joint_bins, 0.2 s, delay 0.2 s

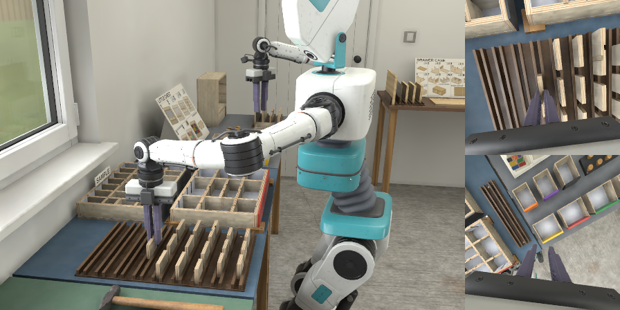R joints 120 72 -101 106 -76 104 62, 400 -379 239, 0 0 -100, -45 -89 0, 30. L joints 79 72 -89 92 -94 81 -57, 448 443 42, 0 0 -100, -98 -20 0, 9. Torso joints 332. Base. Camera -151 1438 666, 33 -89 -32, -94 -35 0

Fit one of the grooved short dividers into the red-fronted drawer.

128 128 128 128 128 128 128 61 134 124 134 141 130 140 160 0 128 128 128 128
